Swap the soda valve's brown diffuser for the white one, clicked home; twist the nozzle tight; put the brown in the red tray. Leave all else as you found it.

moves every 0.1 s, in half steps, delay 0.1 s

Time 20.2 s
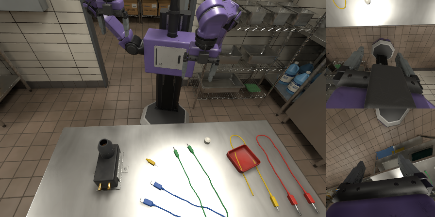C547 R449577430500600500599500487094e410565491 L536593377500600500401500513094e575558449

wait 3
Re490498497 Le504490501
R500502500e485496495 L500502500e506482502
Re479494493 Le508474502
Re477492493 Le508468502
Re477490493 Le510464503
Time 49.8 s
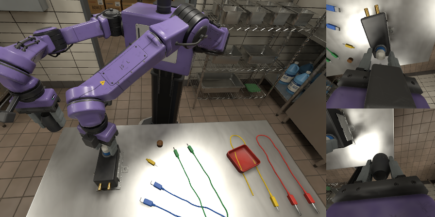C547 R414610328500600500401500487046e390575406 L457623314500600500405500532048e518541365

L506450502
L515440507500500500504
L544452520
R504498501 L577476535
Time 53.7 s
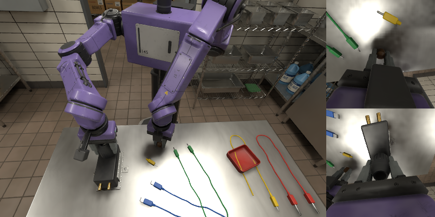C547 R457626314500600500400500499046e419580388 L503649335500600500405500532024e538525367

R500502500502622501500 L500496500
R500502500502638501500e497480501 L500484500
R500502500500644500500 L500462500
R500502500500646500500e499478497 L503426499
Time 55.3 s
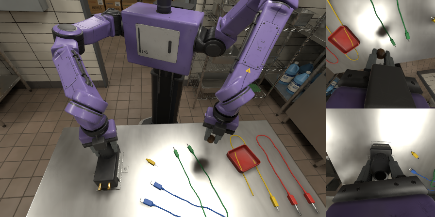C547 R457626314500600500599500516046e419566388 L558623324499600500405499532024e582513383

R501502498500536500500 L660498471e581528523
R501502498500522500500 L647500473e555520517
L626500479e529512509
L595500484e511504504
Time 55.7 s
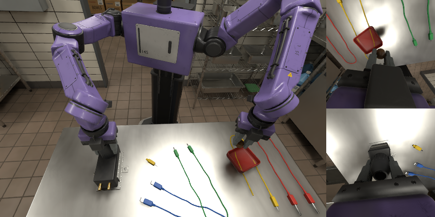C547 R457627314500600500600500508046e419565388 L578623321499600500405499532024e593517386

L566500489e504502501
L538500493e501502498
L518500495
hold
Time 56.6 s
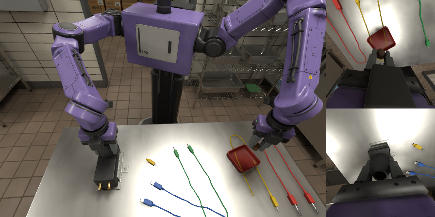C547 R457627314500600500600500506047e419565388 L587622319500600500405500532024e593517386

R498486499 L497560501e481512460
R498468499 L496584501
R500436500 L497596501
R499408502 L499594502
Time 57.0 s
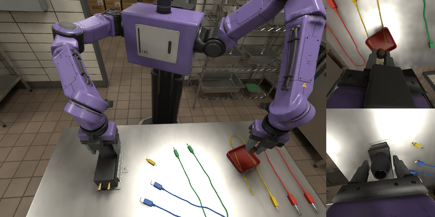C547 R457624314500600500600500503068e419563388 L586632319500600500405500532024e590520379

R490394505 L499578502
R474396511e486454519 L499558502
R441416521e458464527 L499540502
R413436529e436474537 L497528501
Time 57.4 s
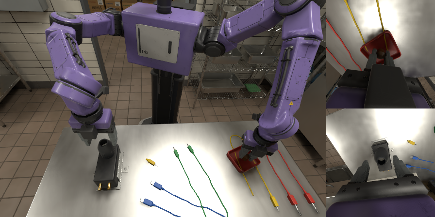C547 R454606315500600500600500503068e417555391 L586645320500600500405500532024e590525373

R401456534e426480542
R408468532 L498508499
R429478526 L500502500
R452486519
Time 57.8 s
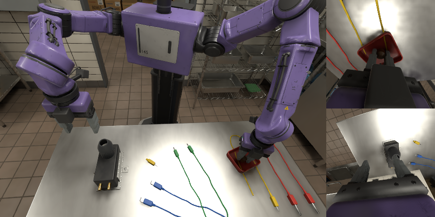C547 R439600319500600500600500503068e407552397 L586647320500600500405500532024e590526371

hold
R488496505500500500500
hold
hold
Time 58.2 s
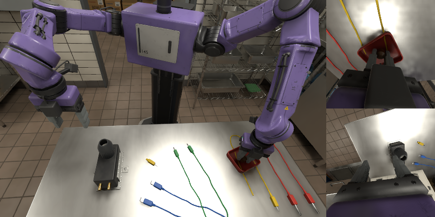C547 R436599321500600500600500503068e404551398 L586648320500600500405500532024e590526371

hold
hold
L500500500500500500517
hold
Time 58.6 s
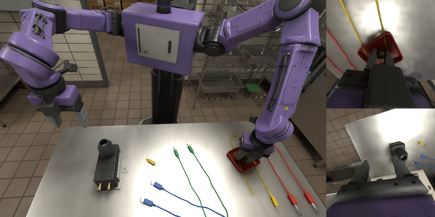C547 R436599321500600500600500503068e404551398 L586647320500600500405500532039e590526371

hold
hold
L500492500
L500480500
L500456500
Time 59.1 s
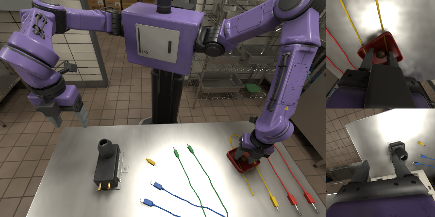C547 R436599321500600500600500503068e404551398 L586647320500600500405500532041e590526372

L500424500
L499398502
L499380502
L499380502e473446561
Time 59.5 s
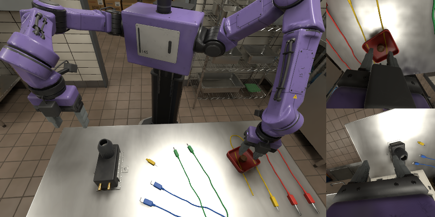C547 R436599321500600500600500503068e404551398 L586633320500600499405500532041e590519380

L500392500e455450549
L502414501e447460534
L500438500e455472522
L500462500e471484512
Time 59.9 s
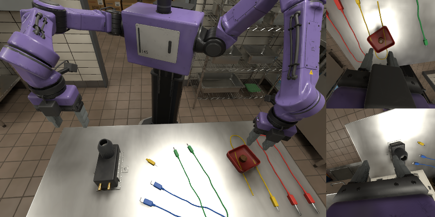C547 R436599321500600500600500503068e404551398 L586617320500600499405500532041e583512387

L500480500
hold
hold
hold
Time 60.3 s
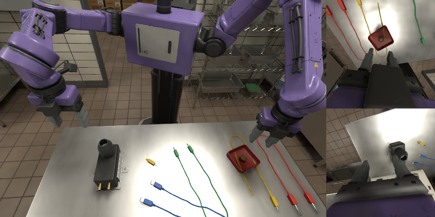C547 R436599321500600500600500503068e404551398 L586615320500600500405500532041e581511388

hold
hold
hold
hold
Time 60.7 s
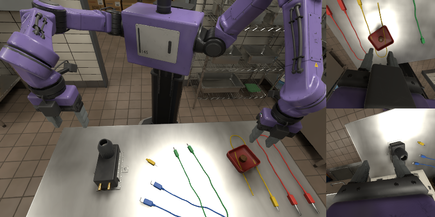C547 R436599321500600500600500503068e404551398 L586615320500600500405500532041e581511388

hold
hold
hold
hold
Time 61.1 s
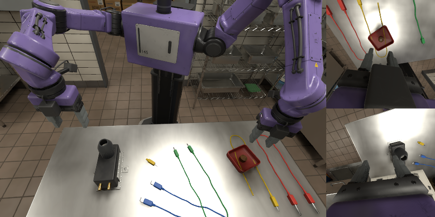C547 R436599321500600500600500503068e404551398 L586615320500600500405500532041e581511388

done
